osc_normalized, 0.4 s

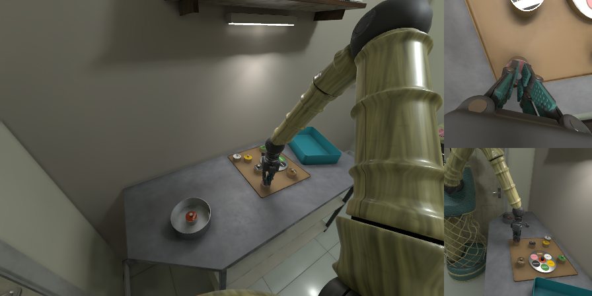R 618 -488 64, 0 0 -100, -41 -91 -1, 9. Base. Camera 132 -34 719, 76 -30 -58, -37 -93 0

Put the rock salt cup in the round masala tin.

[-0.004, 0.029, 0.273, 0.000, 0.000, 0.000, 1.00, 0.000, 0.000, 0.000]
